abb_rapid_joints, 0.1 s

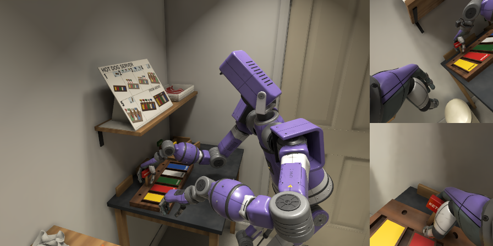R joints 53 12 -7 89 9 -73 36, 632 -206 61, 15 27 -95, 92 -40 3, 43, tips 15 16 124, 22 74 125, 4 75 125, -12 72 121. L joints 102 66 -95 124 36 -37 53, 505 147 143, 22 -13 -97, -84 48 -26, 25, tips 15 -27 124, 21 -67 125, 4 -67 126, -13 -67 122. Torso joints 425. Base. Camera 523 908 792, -9 -94 -34, -99 11 -2
T_ROB_R: MoveAbsJ [53.1,12.4,-6.9,89.1,9.0,-72.5,36.2], vmax, fine, tool0;
T_ROB_R: g_MoveTo 43.2;
T_ROB_R: Set_thumb [14.5,16.1,123.5];
T_ROB_R: Set_index [21.5,73.8,125.3];
T_ROB_R: Set_middle [4.0,74.7,124.6];
T_ROB_R: Set_ring [-12.5,71.5,121.3];
T_ROB_L: MoveAbsJ [102.3,65.6,-94.7,123.7,35.6,-37.5,52.7], vmax, fine, tool0;
T_ROB_L: g_MoveTo 24.9;
T_ROB_L: Set_thumb [14.9,-26.8,124.3];
T_ROB_L: Set_index [21.2,-66.7,125.3];
T_ROB_L: Set_middle [3.6,-66.5,125.6];
T_ROB_L: Set_ring [-12.7,-67.0,121.7];
Set_torso [425.2];
Set_base [0.0,0.0,0.0];

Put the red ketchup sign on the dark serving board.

T_ROB_R: MoveAbsJ [53.2,12.5,-6.9,89.3,9.1,-72.8,36.1], vmax, fine, tool0;
T_ROB_R: g_MoveTo 41.9;
T_ROB_R: Set_thumb [15.1,18.0,124.5];
T_ROB_R: Set_index [20.8,74.7,125.4];
T_ROB_R: Set_middle [4.0,75.0,124.7];
T_ROB_R: Set_ring [-12.7,74.7,122.0];
T_ROB_L: g_MoveTo 25.2;
T_ROB_L: Set_thumb [14.9,-26.6,124.3];
T_ROB_L: Set_index [21.2,-66.2,125.1];
T_ROB_L: Set_middle [3.7,-66.4,125.5];
